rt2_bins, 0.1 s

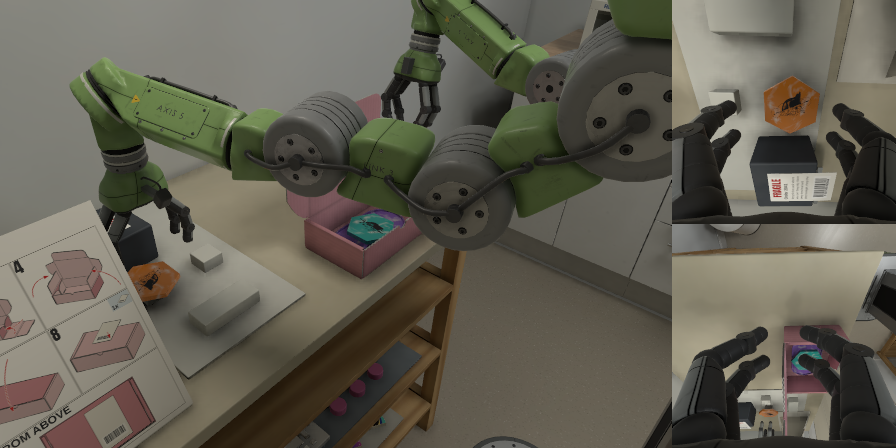R 567 -199 161, 1 24 -97, -100 0 -1, 34, tips 18 -25 146, 18 25 146, -18 25 147, -18 -25 146. L 656 372 103, -1 -1 -100, 0 100 -1, 104, tips 18 60 147, 18 -59 147, -18 -60 147, -18 60 147. Base. Camera -2 667 603, 54 -62 -57, -75 -67 1

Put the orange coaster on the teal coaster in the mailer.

0 128 128 128 128 128 128 186 128 128 128 128 128 128 128 128 128 128 128 128 128 128 127 128 128 129 44 128 128 128 128 128 128 128 128 128 128 128 128 128 128 128
